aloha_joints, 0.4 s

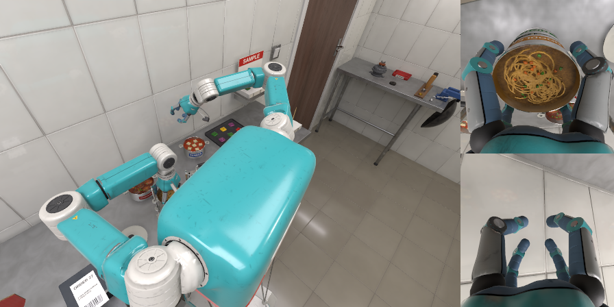R joints 69 81 -61 129 59 -65 19, 492 -282 238, 66 11 -74, 41 78 48, 39, tips 0 -26 123, 26 0 123, 0 26 123, -26 0 123. L joints 78 20 -75 110 78 -90 37, 307 -10 95, 0 -2 -100, -39 92 -2, 112, tips 0 63 124, 64 0 124, 0 -63 124, -61 0 124. Torso joints 539. Base. Camera -133 341 863, 35 -62 -70, -84 -54 6
[1.360, 0.341, -1.310, 1.919, 1.362, -1.567, 0.644, 0.89, 0.000, 0.063, 0.124, 0.064, 0.000, 0.124, 0.000, -0.063, 0.124, -0.061, 0.000, 0.124, 1.199, 1.419, -1.069, 2.252, 1.036, -1.127, 0.327, 0.31, 0.000, -0.026, 0.123, 0.026, 0.000, 0.123, 0.000, 0.026, 0.123, -0.026, 0.000, 0.123, 0.539, 0.000, 0.000, 0.000]

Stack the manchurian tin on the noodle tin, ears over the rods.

[1.360, 0.341, -1.310, 1.918, 1.362, -1.567, 0.644, 0.99, 0.000, 0.069, 0.123, 0.070, 0.000, 0.124, 0.000, -0.069, 0.124, -0.069, 0.000, 0.123, 1.200, 1.419, -1.069, 2.252, 1.036, -1.128, 0.327, 0.31, 0.000, -0.026, 0.123, 0.027, 0.000, 0.123, 0.000, 0.026, 0.123, -0.026, 0.000, 0.123, 0.539, 0.000, 0.000, 0.000]
